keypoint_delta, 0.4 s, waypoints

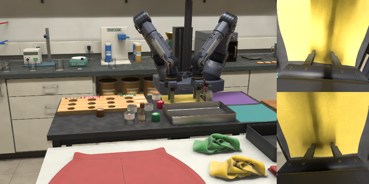R 194 537 1694, 0 100 0, 12 0 -99, 51. L 352 537 1713, 0 100 0, -12 0 99, 50. Base. Camera 550, 0 28 96, 100 1 0

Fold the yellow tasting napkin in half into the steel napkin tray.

R501504500500499496499499505 L499503500501501500501501500 B500500500
